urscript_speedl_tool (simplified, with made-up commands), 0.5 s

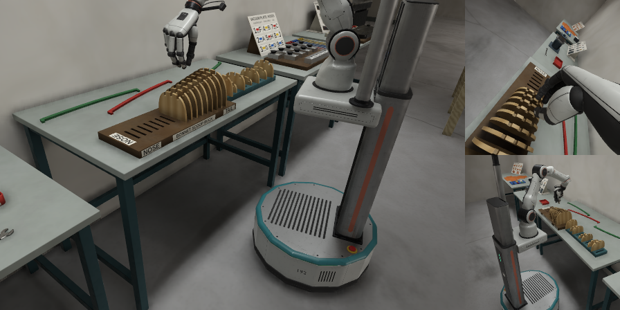R -169 344 1274, 1 100 2, -56 2 -83, 19, tips 21 46 177, 34 87 178, 9 86 178, -14 57 94, -30 55 85. Base. Camera 1381, 3 51 86, 100 -6 0

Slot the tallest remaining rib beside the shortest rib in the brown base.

speedl(in_tool([-0.010, -0.225, 0.022, -0.02, -0.01, 0.00]), a=5)
rq_move(220)
set_thumb([0.000, 0.000, 0.000])
set_index([0.000, 0.000, 0.000])
set_middle([0.000, 0.000, 0.000])
set_ring([0.000, 0.000, 0.000])
set_little([0.000, 0.000, 0.000])
set_base([0.000, 0.000, 0.000])
